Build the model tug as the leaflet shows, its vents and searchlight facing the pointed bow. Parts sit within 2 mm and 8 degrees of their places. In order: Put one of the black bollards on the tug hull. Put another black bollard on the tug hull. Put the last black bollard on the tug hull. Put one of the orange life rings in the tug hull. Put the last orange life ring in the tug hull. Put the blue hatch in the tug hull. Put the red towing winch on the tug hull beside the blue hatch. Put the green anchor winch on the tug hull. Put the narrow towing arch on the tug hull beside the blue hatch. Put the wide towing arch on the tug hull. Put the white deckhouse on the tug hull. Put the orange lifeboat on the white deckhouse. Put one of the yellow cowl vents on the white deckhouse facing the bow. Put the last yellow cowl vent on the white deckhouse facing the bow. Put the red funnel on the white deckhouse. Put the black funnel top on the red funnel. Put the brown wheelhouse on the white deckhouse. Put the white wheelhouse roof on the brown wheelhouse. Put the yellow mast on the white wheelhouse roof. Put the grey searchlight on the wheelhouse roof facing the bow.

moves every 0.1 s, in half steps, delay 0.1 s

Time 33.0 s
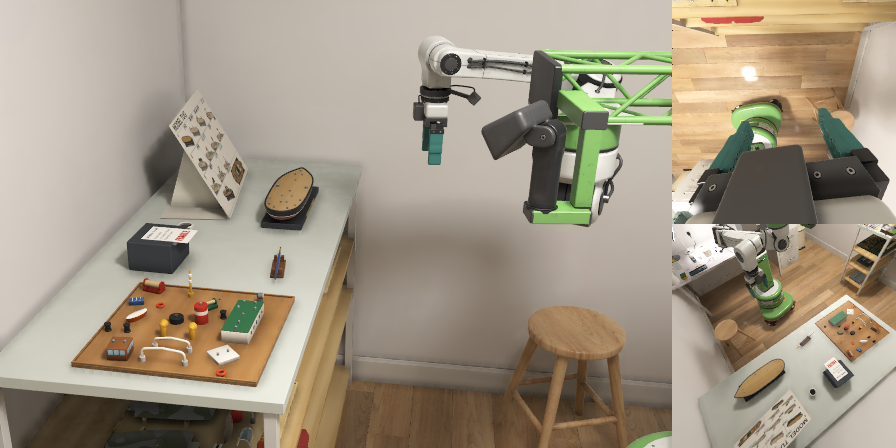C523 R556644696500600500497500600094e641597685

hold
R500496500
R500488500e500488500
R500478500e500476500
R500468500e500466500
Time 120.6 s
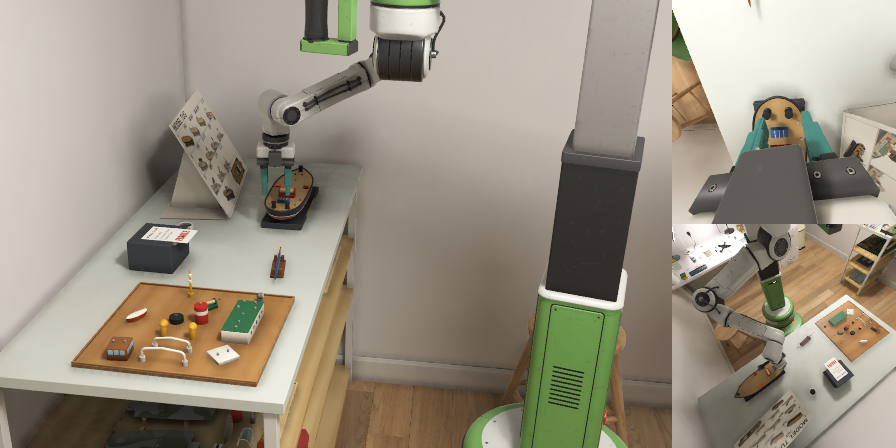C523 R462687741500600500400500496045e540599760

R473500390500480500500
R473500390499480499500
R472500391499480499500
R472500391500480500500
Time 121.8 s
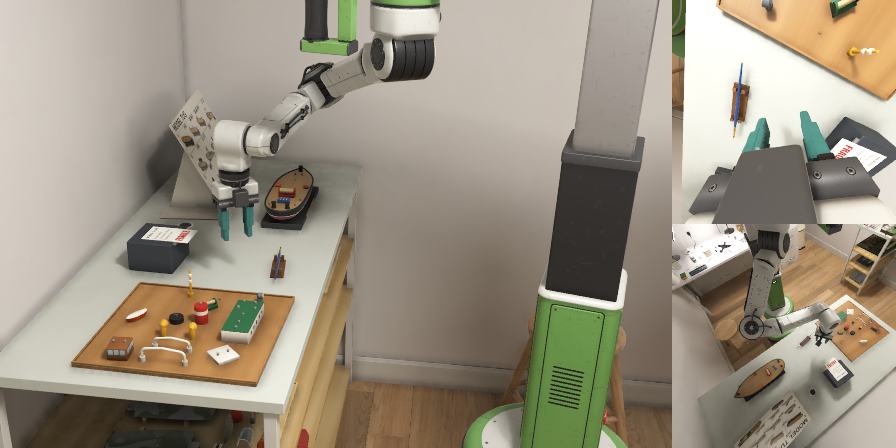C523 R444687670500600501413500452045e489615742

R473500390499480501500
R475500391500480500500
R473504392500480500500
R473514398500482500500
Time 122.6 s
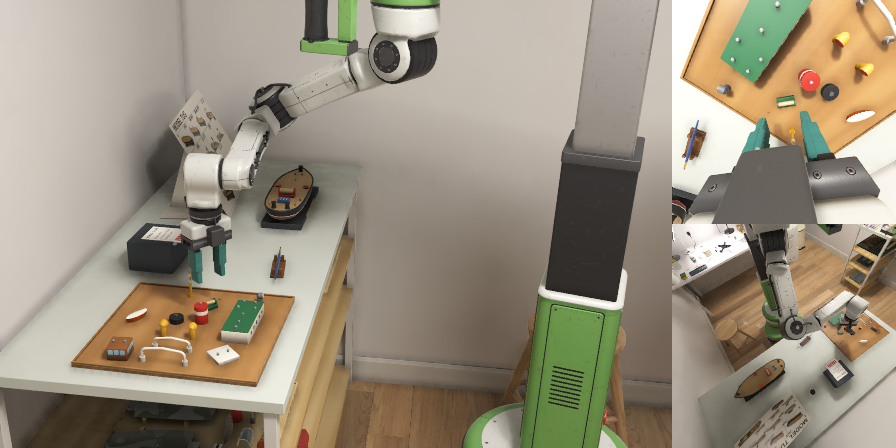C523 R435695634500600501425500434045e465622713

R500520500
R500506500
R500500500
hold
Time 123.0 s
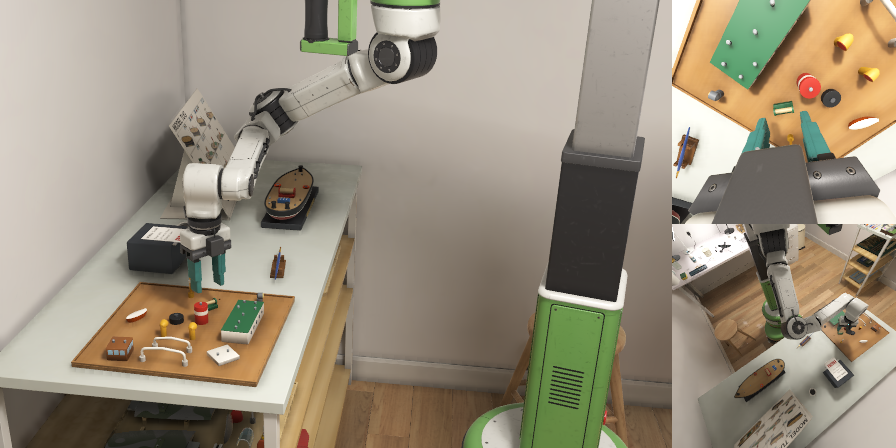C523 R434698634500600500425500434045e465624712

hold
hold
R500510500
R500524500
R501534499
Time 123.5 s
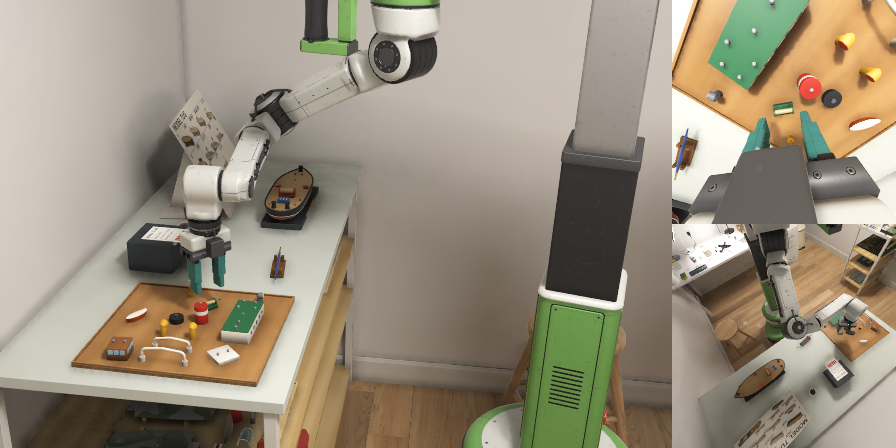C523 R434700634500600500425500434045e466625712

R501536501500502500500
R501532501e503508494
R500528500500500500497
R500518500
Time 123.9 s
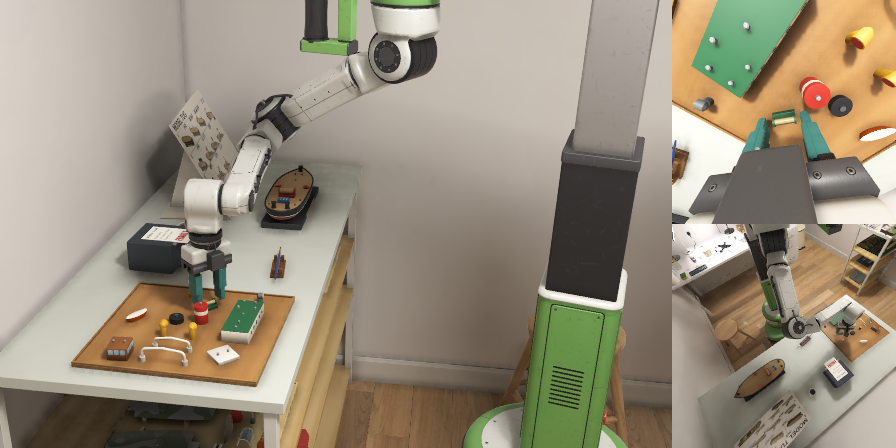C523 R434707634500600500424500435045e467627710

R500510500
R500504500
hold
R500498500500500500497
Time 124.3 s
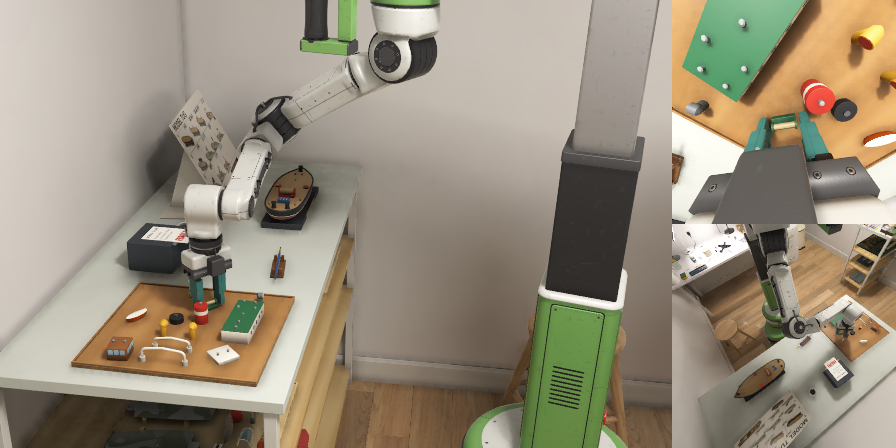C523 R435709634500600500424500435042e467628710

hold
R500498500500500500497
hold
R500500500500500500497
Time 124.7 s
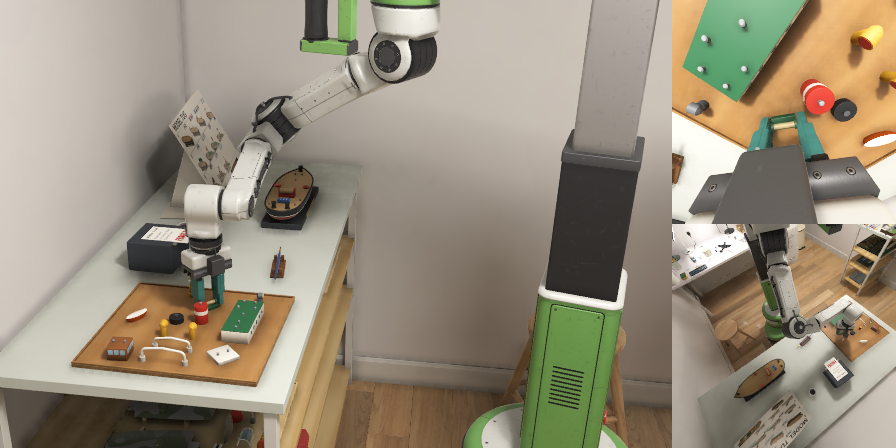C523 R435709634500600500424500435036e467628710

hold
R500500500500500500497
hold
R500496500
R501480501
R501460504
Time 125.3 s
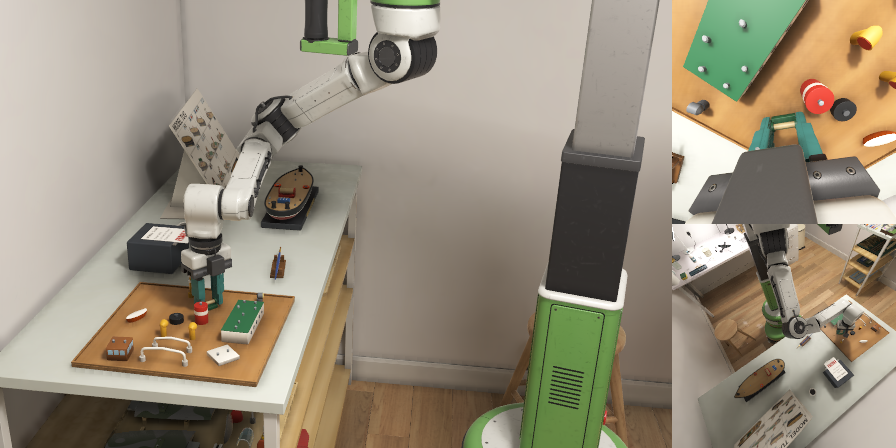C523 R435707634500600500424500435034e467627710

R502434511
R506418524
R510418547500504500500
R518432570500508500500
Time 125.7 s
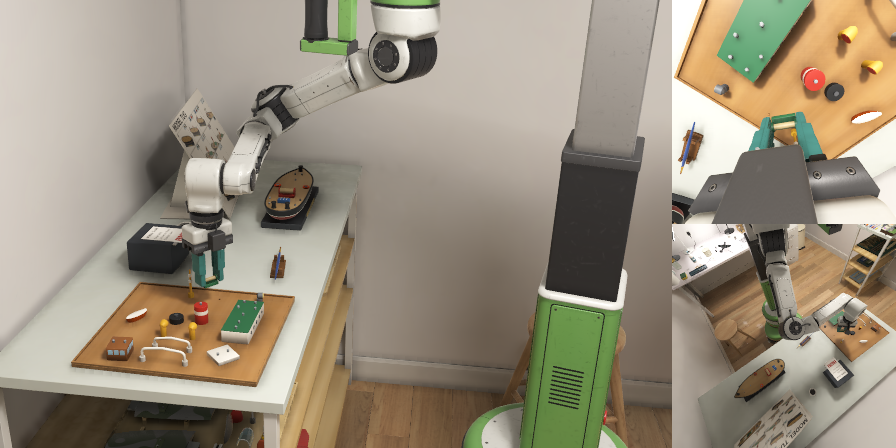C523 R436691640500600500424500435034e467620718

R521454589500512500500
R524476602500514497500e561472582
R524490607500516497500
R524498607500516500500
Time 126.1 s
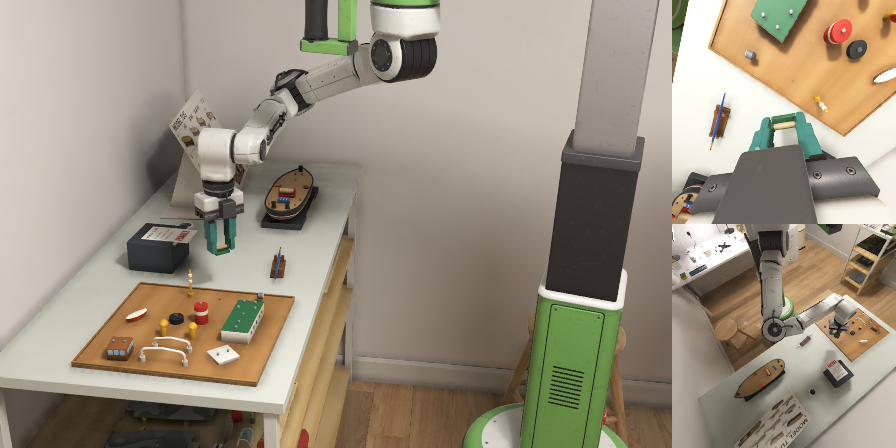C523 R440685660500600500418500443034e480615736

R525500609500516500500
R525500609500514500500
R525500609501514499500
R524500607501514499500
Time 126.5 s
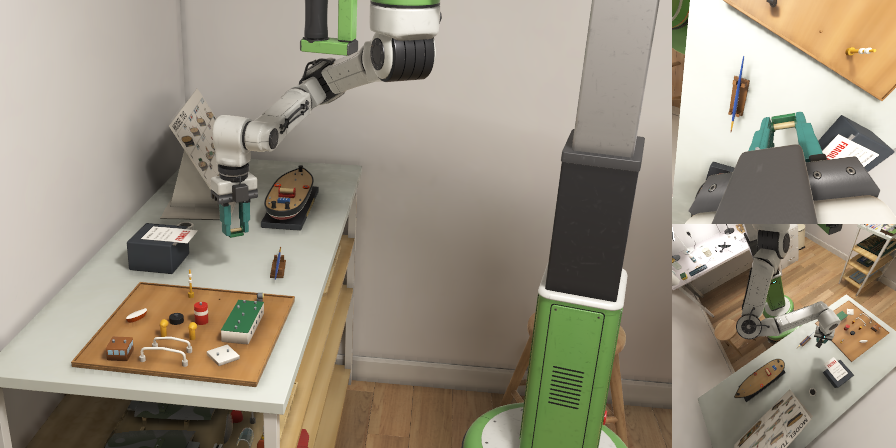C523 R446685684500600500412500453034e499610749

R524500607500516500500
R524500610500516500500
R525500609501516499500
R524498607501514499500
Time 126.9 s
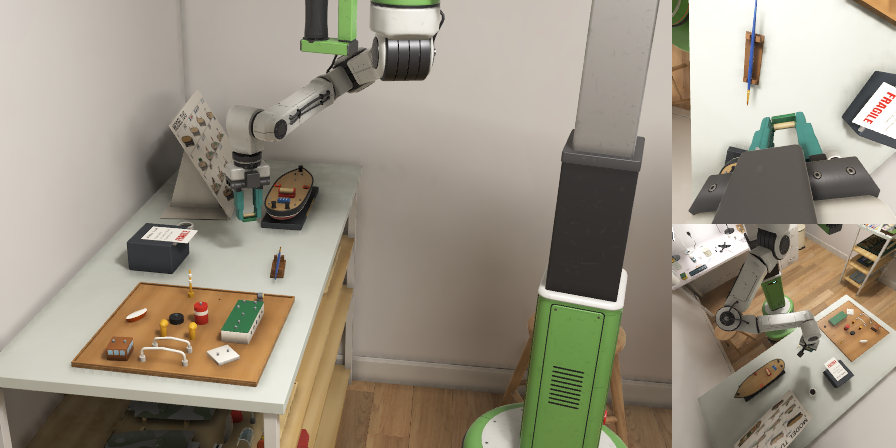C523 R451685707500600500407500464034e517605757

R524498607500514500500e571468519
R525498609501516501500e567468515
R525500609501516501500
R524500607500514500500
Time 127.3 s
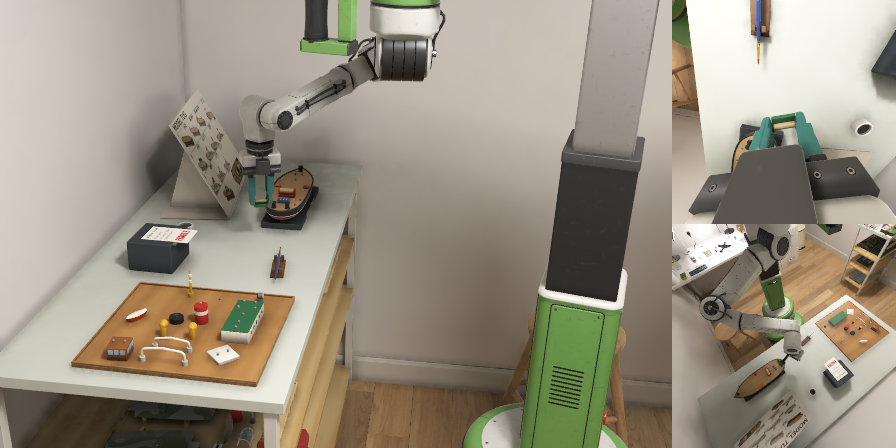C523 R456685730500600500403500474034e532599760

R523500609500514500500
R524498607501516499500
R525498609501516499500
R525498609500516500500
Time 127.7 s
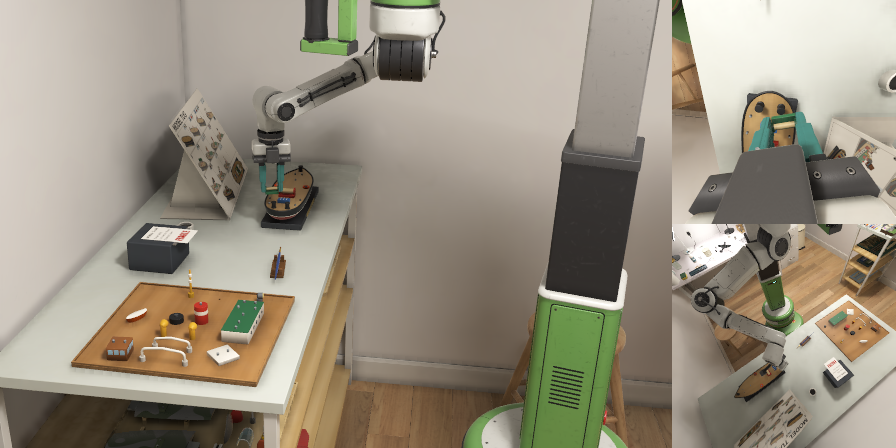C523 R462685757500600500401500487034e541595761

R524500607500514500500e524486500
R524500607501514501500e514488501
R524500607501516501500e504490502
R525498609500516500500e500498500
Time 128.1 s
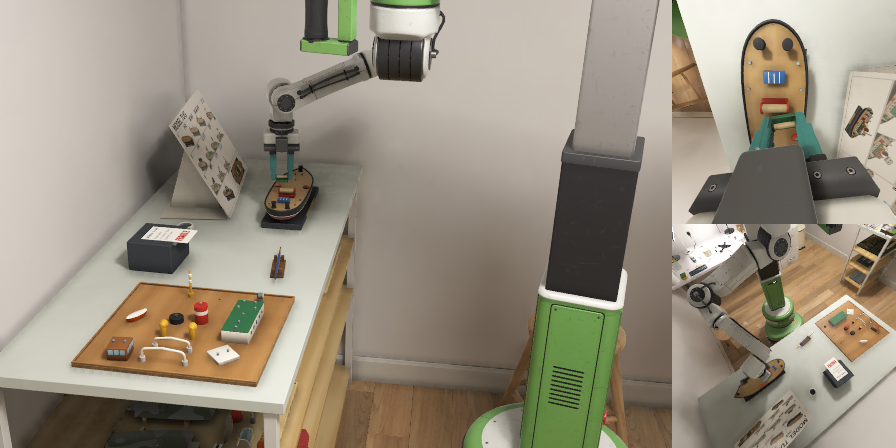C523 R467685777500600500400500497034e545593761

R525498609500514500500e494502500
R524500607500514500500
R523500603501514499500
R520500597501514499500
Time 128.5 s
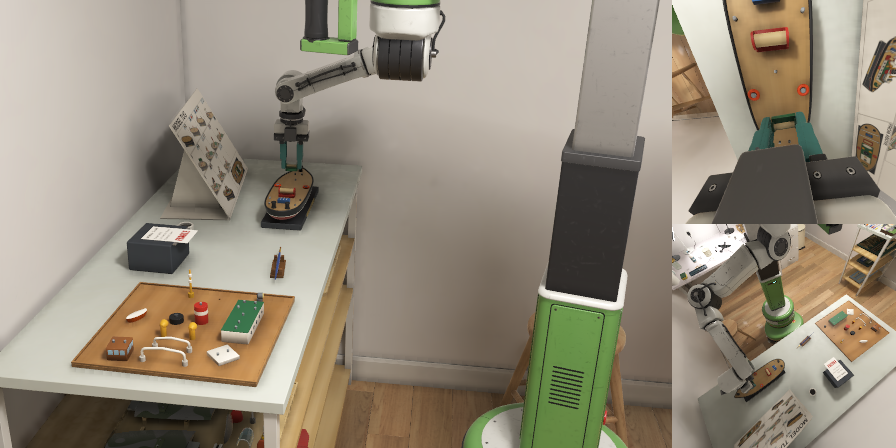C523 R472685800500600499400500508034e541594761

R520506579503510500500
R513514556501506501500
R507524529500504500500e476514497
R501526510
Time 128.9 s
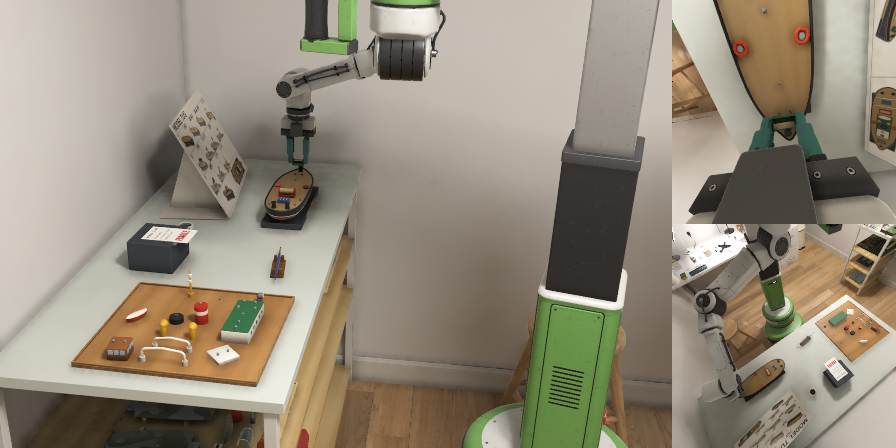C523 R475688813500600499401500513034e535598761

R500516503
R500506500
hold
hold
hold
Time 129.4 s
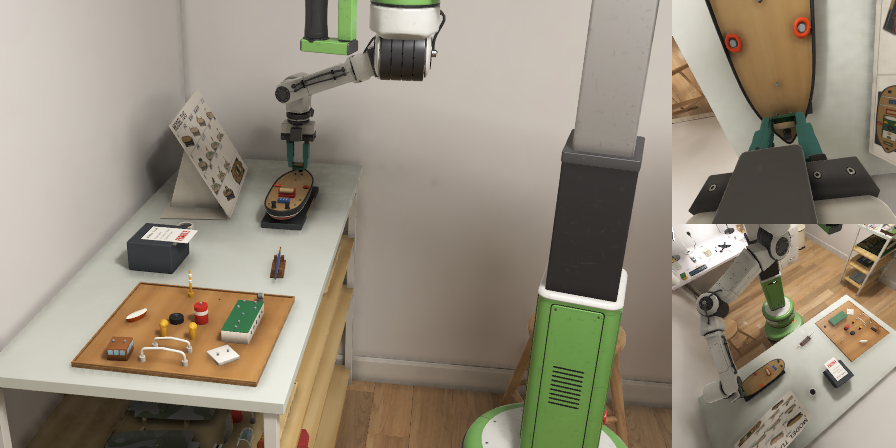C523 R475690813500600500401500513034e534599760

hold
R501510499
R501520499
R500520497
R500512500
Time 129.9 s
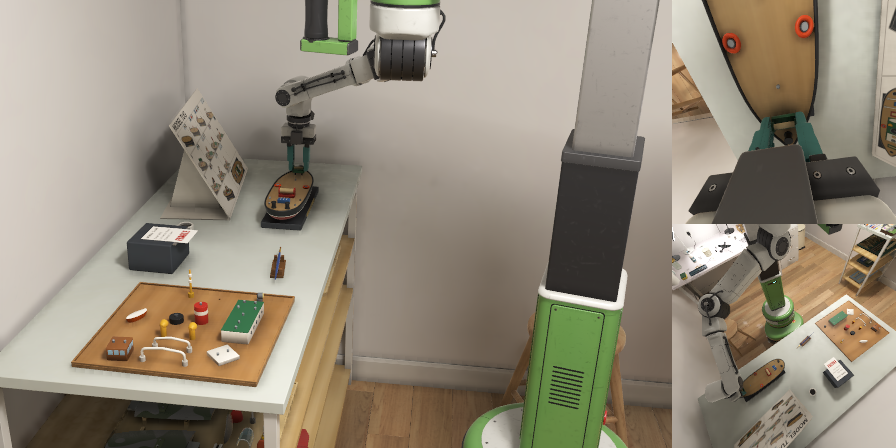C523 R475694813500600499401500513034e534601760

hold
hold
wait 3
R500502500500500500507
R500504500
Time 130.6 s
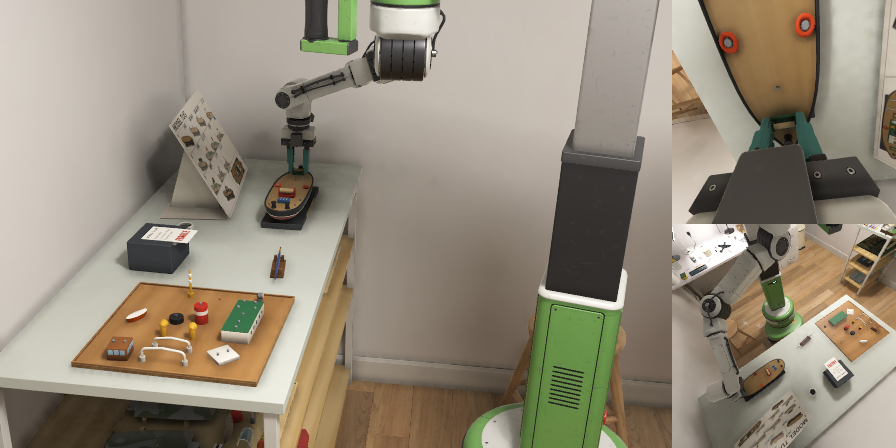C523 R475695813500600500401500513034e533602760

hold
hold
hold
hold
hold
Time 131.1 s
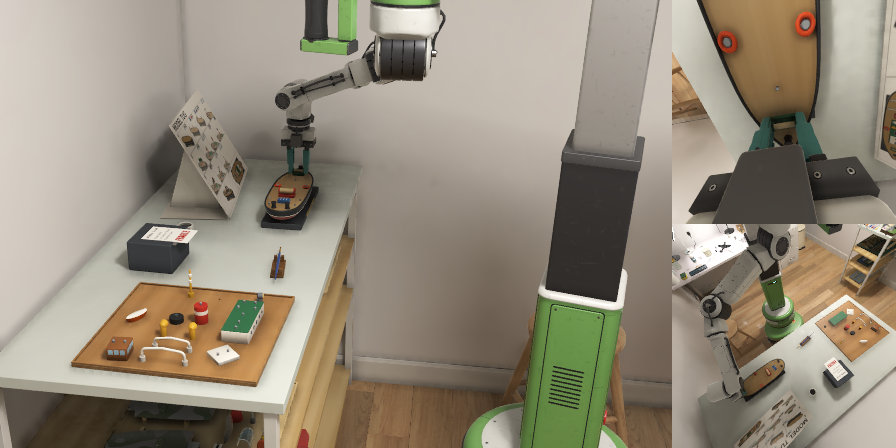C523 R475695813500600500401500513036e533602759

R500500500
hold
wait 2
R501482499
R500464494
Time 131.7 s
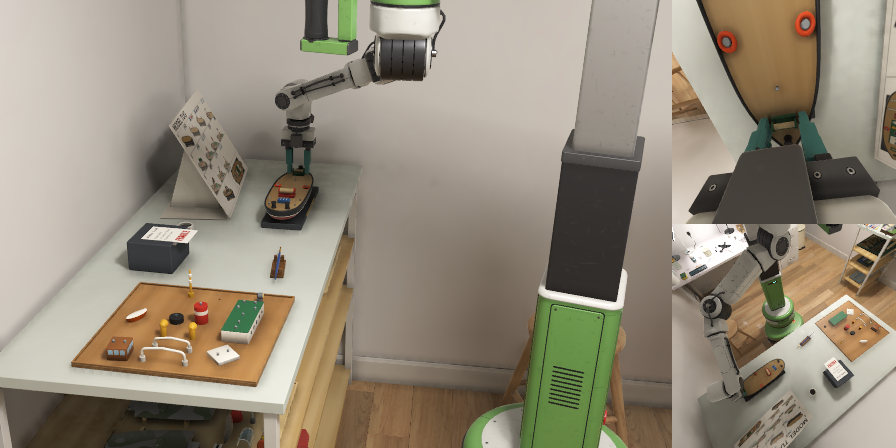C523 R475695813500600500401500513041e533602760

R495460480500498500500
R489468458500494500497e529470506
R484482431500488500500e531472504
R479492408500482500500
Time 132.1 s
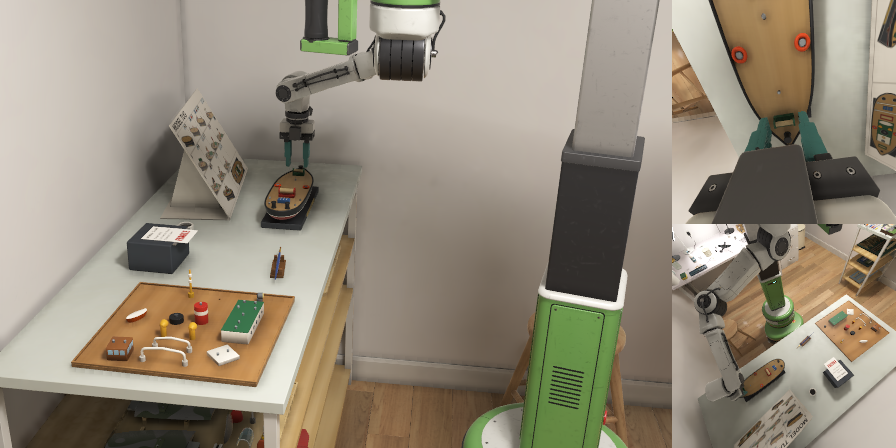C523 R473687805500600500400500509041e540596761

R476498395500478500500
R475500391500476500500
R475500391500478500497e508494500
R475500388497478500500e499494501
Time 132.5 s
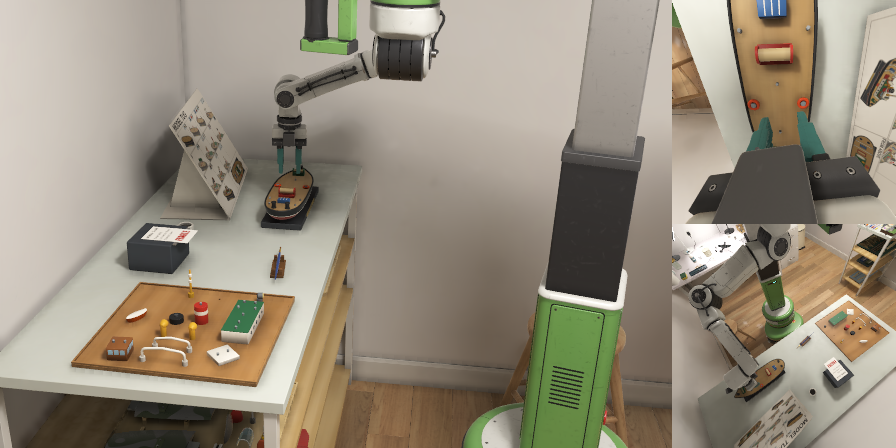C523 R468687782500600501400500492035e544594761

R473498390497478500497e493498501
R473500390500476500500e487504501
R475500391500476500497e479508500
R476500390499478499500e473510500
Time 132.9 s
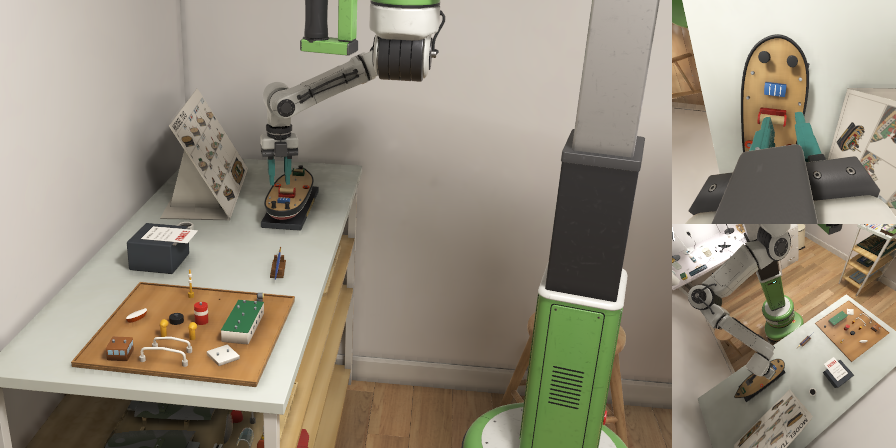C523 R463687761500600501403500477029e541595761

R475500388497478500497e465512500
R473500390499478501500
R475500391500478500497
R475500391500478500500
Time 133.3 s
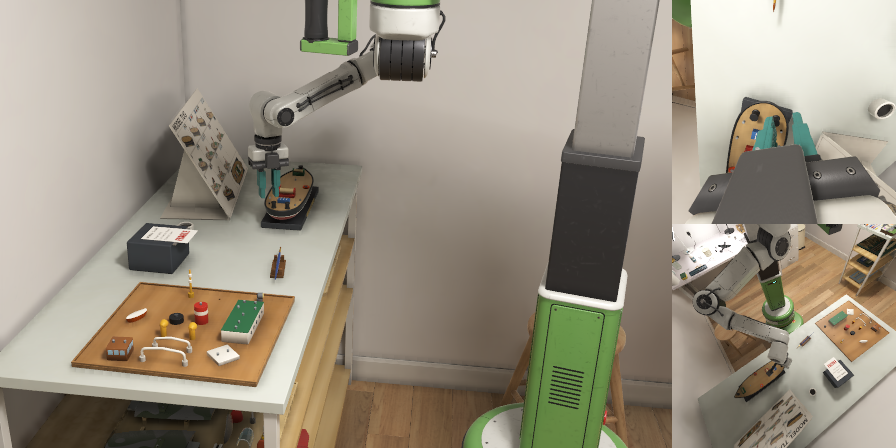C523 R457687737500600500408500462023e533598761

R475500391500476500497
R475500391500476500500
R475500391500478500497
R475500388499478499500
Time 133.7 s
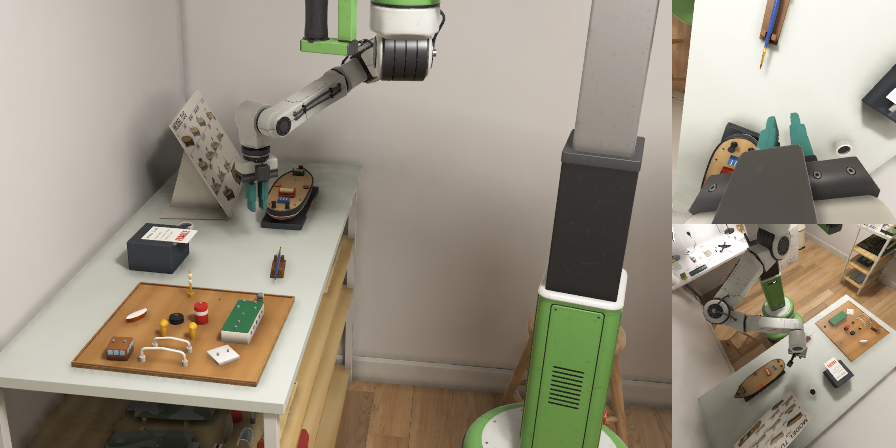C523 R452687714500600500416500446017e518603758

R475500391500478500500
R475500388499478501500
R475498391499478501500
R475498391500476500500
